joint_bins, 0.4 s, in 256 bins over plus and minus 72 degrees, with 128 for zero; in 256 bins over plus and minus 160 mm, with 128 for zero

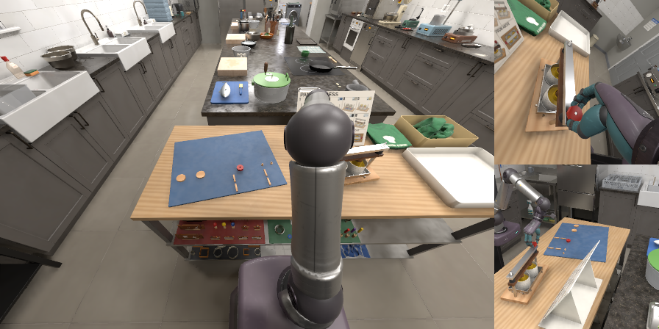R joints -14 29 -34 82 -22 73 96, 529 -192 1038, 1 0 -100, -26 -97 0, 26, tips 16 26 124, 24 67 125, 6 68 125, -10 42 56, -22 42 51. Torso joints 627. Base. Head 0 48. Camera 23 154 1511, 67 0 -74, 0 -100 0

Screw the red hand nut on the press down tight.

130 107 136 153 114 86 86 119 128 111 130 129 140 129 128 138 129 128 126 131 128 127 130 128 128 128 128 128 128
